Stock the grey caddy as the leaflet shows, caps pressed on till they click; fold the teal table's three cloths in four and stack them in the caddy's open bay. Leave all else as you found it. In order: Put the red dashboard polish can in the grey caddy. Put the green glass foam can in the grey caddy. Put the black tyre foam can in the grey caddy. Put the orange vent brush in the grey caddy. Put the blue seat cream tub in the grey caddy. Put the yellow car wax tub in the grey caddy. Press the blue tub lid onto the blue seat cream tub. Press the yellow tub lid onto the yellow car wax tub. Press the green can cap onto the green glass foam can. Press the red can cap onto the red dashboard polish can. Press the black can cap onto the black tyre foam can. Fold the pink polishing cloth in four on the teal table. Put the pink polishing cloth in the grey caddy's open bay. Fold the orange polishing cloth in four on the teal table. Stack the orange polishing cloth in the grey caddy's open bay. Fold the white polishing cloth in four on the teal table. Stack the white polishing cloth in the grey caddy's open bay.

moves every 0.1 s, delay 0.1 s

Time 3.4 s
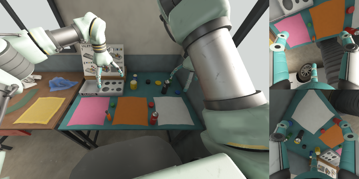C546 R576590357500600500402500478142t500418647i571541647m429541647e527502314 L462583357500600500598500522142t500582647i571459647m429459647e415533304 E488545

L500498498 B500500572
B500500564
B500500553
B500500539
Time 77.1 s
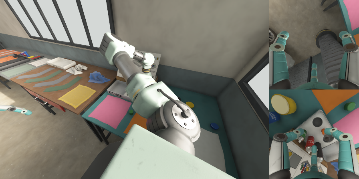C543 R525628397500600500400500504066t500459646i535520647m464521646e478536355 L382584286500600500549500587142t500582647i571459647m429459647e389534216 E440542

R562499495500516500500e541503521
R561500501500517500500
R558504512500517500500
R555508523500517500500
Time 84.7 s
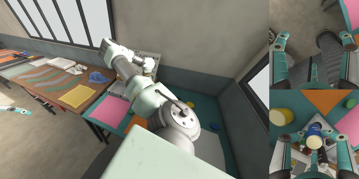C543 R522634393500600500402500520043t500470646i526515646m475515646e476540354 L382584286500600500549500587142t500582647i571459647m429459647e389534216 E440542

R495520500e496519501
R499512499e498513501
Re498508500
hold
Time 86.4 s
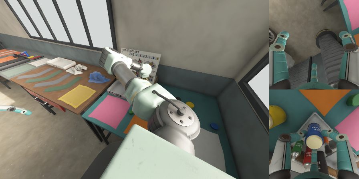C543 R520645394500600500402500519043t500470646i526515646m475515646e474550355 L382584286500600500549500587142t500582647i571459647m429459647e389534216 E440542

hold
Rm516490493
R500498499
hold
R500500499
R501504498
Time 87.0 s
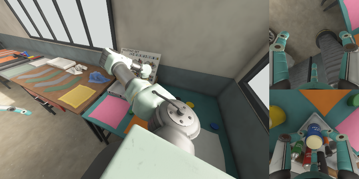C543 R520645394500600500402500519043t500470646i526515646m475514646e474550355 L382584286500600500549500587142t500582647i571459647m429459647e389534216 E440542

R501509498e499508500
R501514498e500512501
R500516499e500514501
R501516499e500516501
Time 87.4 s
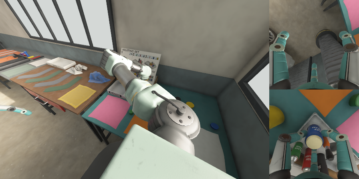C543 R520649394500600500402500519043t500470646i526515646m475514646e474552355 L382584286500600500549500587142t500582647i571459647m429459647e389534216 E440542

R500513499e499514500
R501509498e498511499
R501505498e500506500
hold
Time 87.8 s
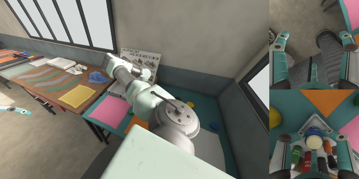C543 R520654394500600500402500519043t500470646i526515646m475514646e475556356 L382584286500600500549500587142t500582647i571459647m429459647e389534216 E440542

hold
hold
hold
hold
R500499499t500511497i486492495m513493495
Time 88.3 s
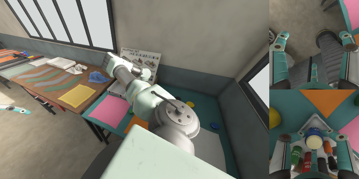C543 R520653394500600500402500519043t500470646i526515646m475514646e475556356 L382583286500600500550500587142t500582647i571459647m429459647e389533216 E440542

Rt500504499i495497499m504497499
Rt500499500i501500500m499500500
Rt500498500i502501500m498501500
Rt500497500i502501500m498502500
Rt500496500i503502500m497502500
Rt500493500i506504500m493504500
Ri505503500
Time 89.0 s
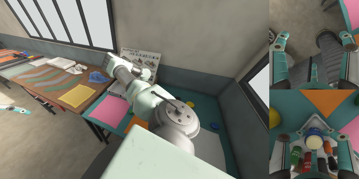C543 R520653394500600500402500519051t500466646i529517646m472516646e475556356 L382583286500600500549500587142t500582647i571459647m429459647e389533216 E440542

hold
hold
hold
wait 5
R501489498t500491500i508504500m492504500
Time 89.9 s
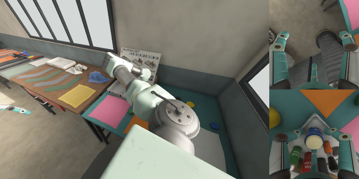C543 R520653394500600500402500519063t500460646i534520646m466520646e475556356 L382583286500600500549500587142t500582647i571459647m429459647e389533216 E440542

R501478498t500489500i510505500m490506500
R501462498i508505500
R503453498
R513452495500498500500
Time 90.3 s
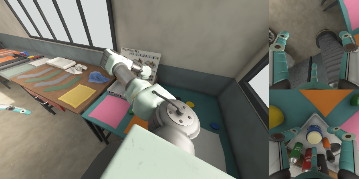C543 R520648394500600500402500519082t500451646i542524647m458524646e475552355 L382583286500600500549500587142t500582647i571459647m429459647e389533216 E440542

R526459492500496499500e513466503
R540473489500494500500
R548486488500492500500
R550496490500490500500
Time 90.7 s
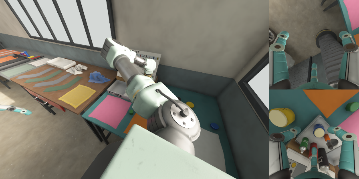C543 R528635392500600500401500515085t500450646i543525647m456525646e478541356 L382584286500600500549500587142t500582647i571459647m429459647e389534216 E440542

R546500494500487500500
R538501498500484500500
R531501501500482500500
R527502503500481499500
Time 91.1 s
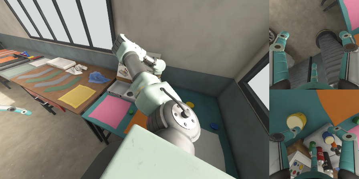C543 R542636390500600500400500500085t500450646i543525647m456525646e490538361 L382584286500600500550500587142t500582647i571459647m429459647e388534216 E440542

R526502505500480499500
R526503506500480500500
R526503506501480500500
R525503506501480500500
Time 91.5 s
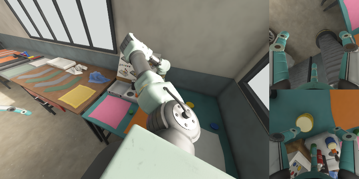C543 R551637392500600499402500478085t500450646i543525647m456525646e499538365 L382584286500600500549500587142t500582647i571459647m429459647e389534216 E440542

R523503505501481500500
R520506505500484500500
R516510503500488500500
R511513502
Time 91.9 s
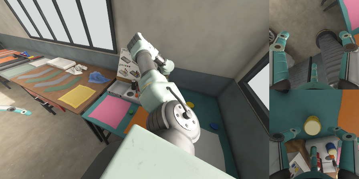C543 R558639395500600500409500459085t500450646i543525647m456525646e507538367 L382584286500600500550500587142t500582647i571459647m429459647e388534216 E440542

R505514500
R502510499
hold
hold
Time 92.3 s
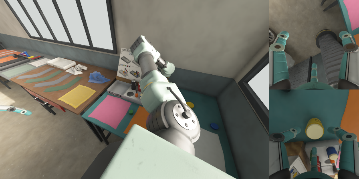C543 R560643395500600500411500455085t500450646i543525647m456525646e511541368 L382584286500600500549500587142t500582647i571459647m429459647e388534216 E440542

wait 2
R501503498
R500509498e501506501
R500516498e503510502
R499521499
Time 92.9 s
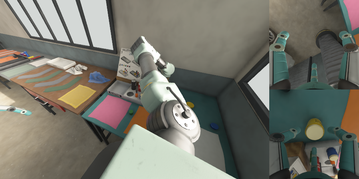C543 R560645395500600500411500455085t500450646i543525647m456525646e511542369 L382584286500600500549500587142t500582647i571459647m429459647e388534216 E440542

R500522499
R499520498
R500515498
R500510498
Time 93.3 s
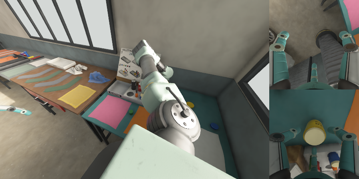C543 R560652395500600500411500455085t500450646i543525647m456525646e513547369 L382584286500600500549500587142t500582647i571459647m429459647e388534216 E440542

R500505498
R500502498
hold
hold
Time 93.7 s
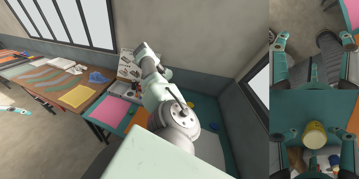C543 R559655395500600500411500455085t500450646i543525647m456525646e514549370 L382584286500600500549500587142t500582647i571459647m429459647e388534216 E440542

hold
Rt500505500i496498500m504498500
Ri496497500m505497500
Rt500505500i496497500
Rt500505500i496497500m504497500
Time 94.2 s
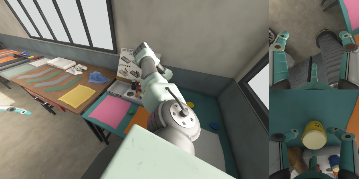C543 R559655395500600500411500455077t500454646i540523647m460524646e514549370 L382584286500600500549500587142t500582647i571459647m429459647e388534216 E440542

Rt500505500i496498500m504497500
Rt500505500i496498500m504498500
Rt500505500i496498500m504498500
Rt500499500i496498500m504498500
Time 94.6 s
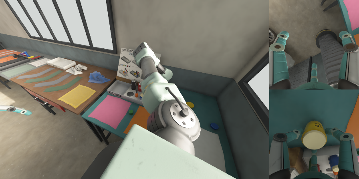C543 R559655395500600500411500455068t500458646i537521647m464521646e514549370 L382584286500600500549500587142t500582647i571459647m429459647e388534216 E440542

Rt500499500i501500500m504498500
Ri501500500m501500500
Rt500507499i492495498m507496499
Rt500513497i484491496m514492496
Rt500518495i479488493m520489493
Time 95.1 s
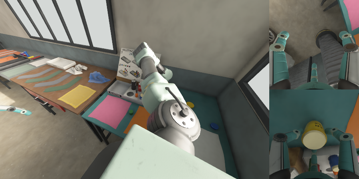C543 R559655395500600500411500455064t500460646i535520646m467519646e514549370 L382584286500600500549500587142t500582647i571459647m429459647e388534216 E440542

Rt500516496
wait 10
R501488499
R501476499
R500461499
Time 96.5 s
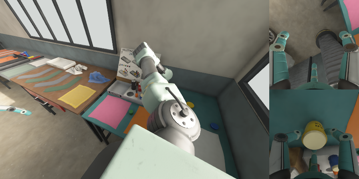C543 R559654395500600500411500455062t500461646i535520646m468519646e514549370 L382584286500600500549500587142t500582647i571459647m429459647e388534216 E440542

R499449498
R495443497
R489443496
R476451495
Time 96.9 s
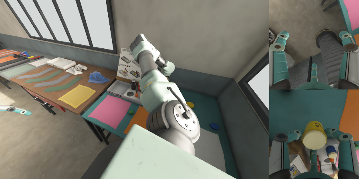C543 R559639395500600500411500455062t500461646i535520646m468519646e510539368 L382584286500600500549500587142t500582647i571459647m429459647e388534216 E440542

R463461493
R453469492
R449473491e453481477
R448474491e456483476
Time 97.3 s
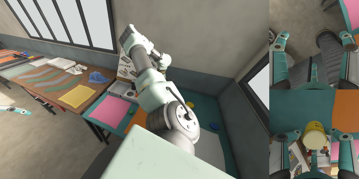C543 R547627393500600500411500455062t500461646i535520646m468519646e499530362 L382584286500600500549500587142t500582647i571459647m429459647e388534216 E440542

R448475492e457485474
R448479497e457493475
R447484504e460500478
R446490512e464508482
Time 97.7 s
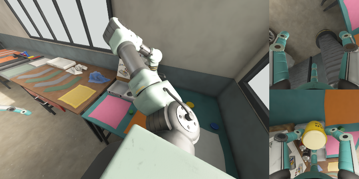C543 R530619392500600500411500455062t500461646i535520646m468519646e485524354 L382584286500600500549500587142t500582647i571459647m429459647e389534216 E440542

R446495518e468513485
R446498520e472517488
R447498521e474519489
R447498521e478519491
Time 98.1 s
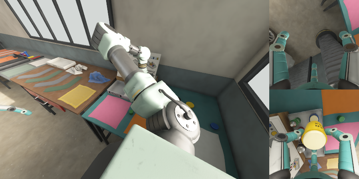C543 R515618397500600500411500455062t500461646i535520646m468519646e475527349 L382584286500600500549500587142t500582647i571459647m429459647e389534216 E440542

R448499521e481520493
R452506520
R458515517
R472530512
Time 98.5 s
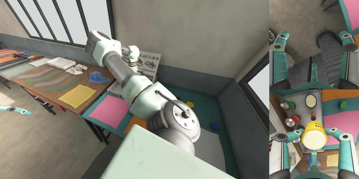C543 R496620405501600500411500455062t500461646i535520646m468519646e468533346 L382584286500600500549500587142t500582647i571459647m429459647e389534216 E440542

R486542506
R497546502
R502543500
R502533499
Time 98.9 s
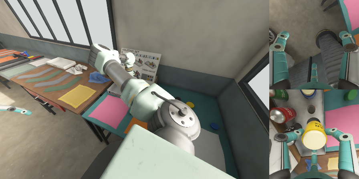C543 R491633407500600499411500455062t500461646i535520646m468519646e466544347 L382584286500600500549500587142t500582647i571459647m429459647e389534216 E440542

R503523498
R501512498
hold
hold
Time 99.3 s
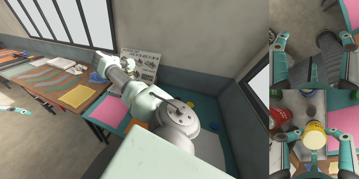C543 R491641407500600500411500455062t500461646i535520646m468519646e466551349 L382584286500600500549500587142t500582647i571459647m429459647e389534216 E440542

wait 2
R502499499i480488494m520491494
R502500499
R502502499
R501503499
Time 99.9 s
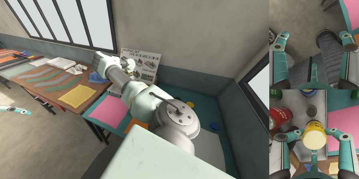C543 R491642408500600500411500455062t500461646i535520646m468519646e466552349 L382584286500600500549500587142t500582647i571459647m429459647e389534216 E440542

R501504498
R500504498
R500504498
R500503498e501505501
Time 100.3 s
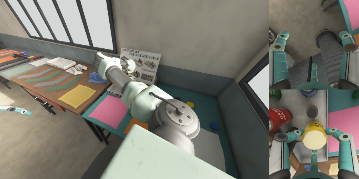C543 R491644408500600500411500455062t500461646i535520646m468519646e467554349 L382584286500600500549500587142t500582647i571459647m429459647e389534216 E440542

R501502498e502503502
hold
Ri479489493m519489493
hold
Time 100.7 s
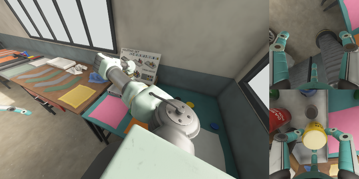C543 R491646408500600500411500455062t500461646i535520646m468519646e467554350 L382584286500600500549500587142t500582647i571459647m429459647e389534216 E440542

hold
R500501498
R500505498
R500511498
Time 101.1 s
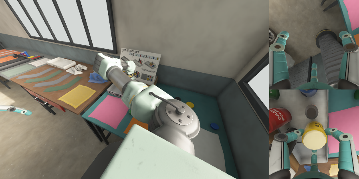C543 R491646408500600500411500455062t500461646i535520646m468519646e467554350 L382584286500600500549500587142t500582647i571459647m429459647e389534216 E440542

R501514499
R501515499
R501514499
R501510498
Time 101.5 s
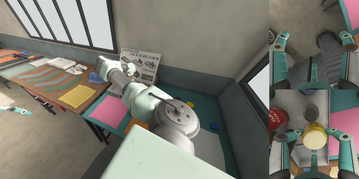C543 R491650408500600500411500455062t500461646i535520646m468519646e468558350 L382584286500600500549500587142t500582647i571459647m429459647e389534216 E440542

R500506498
R500502498
hold
hold
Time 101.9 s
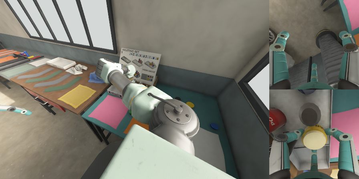C543 R491654408500600500411500455062t500461646i535520646m468519646e468561350 L382584286500600500549500587142t500582647i571459647m429459647e389534216 E440542

R501499499t500511498i484491496m515492496
Rt500504499i495497499m505497499
Rt500499500i501500500m499500500
R501499498t500498500i502501500m498501500
Rt500497500i502502500m498502500
Rt500496500i503502500m497502500
Rt500494500i505503500m493504500
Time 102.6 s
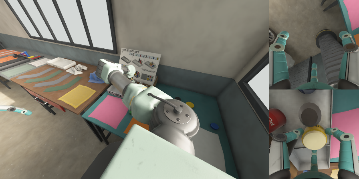C543 R491655408500600500411500455068t500458646i537522646m465521646e468561351 L382584286500600500549500587142t500582647i571459647m429459647e389534216 E440542

Ri504502500
hold
hold
hold
hold
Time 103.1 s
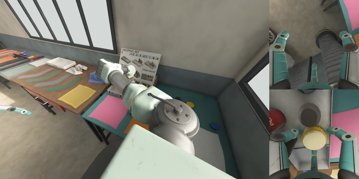C543 R491655408500600500411500455079t500453646i541524646m459524646e468561351 L382584286500600500549500587142t500582647i571459647m429459647e389534216 E440542

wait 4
R501486498t500505500i496497500m504497500
R500472499
R500454499t500505500i496497500m504497500
R501442497t500502500
R506436493t500507499i491495499m508495499e498454493
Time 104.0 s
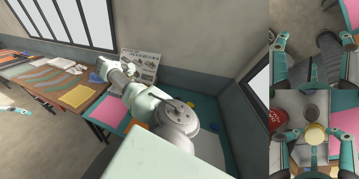C543 R491648408500600500411500455071t500457646i538522646m462522646e467556350 L382584286500600500549500587142t500582647i571459647m429459647e389534216 E440542

R514438488500501500500t500502500i498499500m502499500e501453493
R523454482500506500500t500506499i492496499m508496499e501464493
R531472477500513500500t500497501i502502501m498502501e501477495
R540488470500518500500e502487498
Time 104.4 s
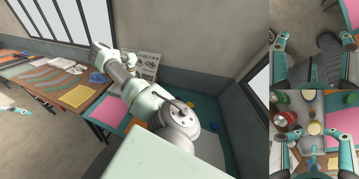C543 R495629406500600500410500456060t500462646i533519646m467519646e467541347 L382584286500600500549500587142t500582647i571459647m429459647e389534216 E440542

R547497465500521500500e504492501
R553500461499522500500t500499500i502501500m498501500e507494504
R555502458499522499500e511494507
R555501458499521499500
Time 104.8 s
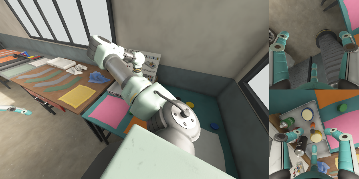C543 R509627396500600500403500477065t500459647i535520647m465521647e468536347 L382584286500600500549500587142t500582647i571459647m429459647e389534216 E440542

R556501458500521499500
R556502459500520500500
R557502461500519500500
R554503466500519500500
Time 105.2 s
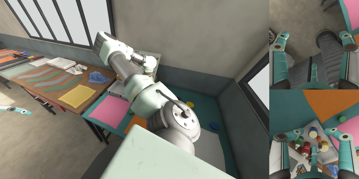C543 R526628383500600500400500500066t500459647i535521647m465521647e474534351 L382584286500600500549500587142t500582647i571459647m429459647e389534216 E440542

R551504471500519499500
R550505475500520499500e532508520
R551506477500521498500e536510520
R554507477500521498500
